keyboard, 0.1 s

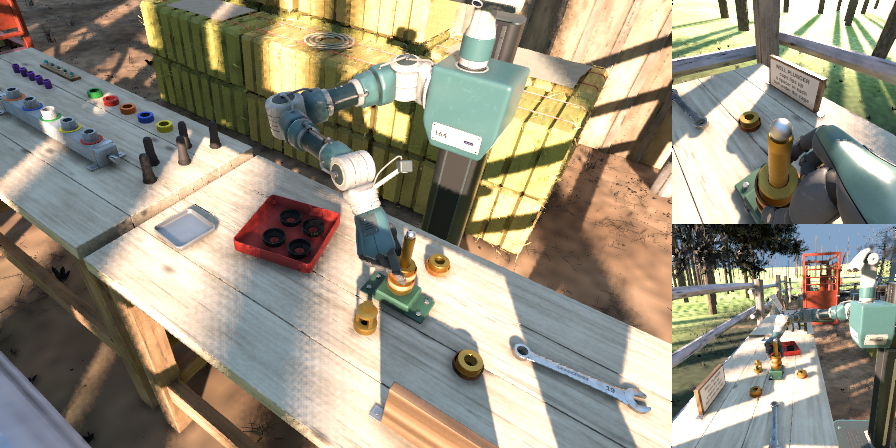R 167 636 615, 54 84 -4, -8 0 -100, 33, tips 15 14 124, 15 79 125, 7 45 63, -10 43 56, -22 42 51. Base. Camera 731, 3 65 76, 100 -5 0

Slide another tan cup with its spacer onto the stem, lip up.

> z2 thumb 1 -2 0 index 0 2 -1
